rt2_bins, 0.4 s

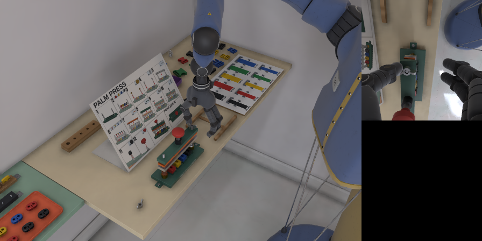R 572 -144 147, -1 0 -100, -84 54 1, 77, tips 0 -49 176, 15 50 178, -15 50 178. Camera 604 997 1156, 3 -76 -65, -100 -3 0

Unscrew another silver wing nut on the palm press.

0 127 153 128 128 128 128 118 128 127 128 128 128 128 128 128 128
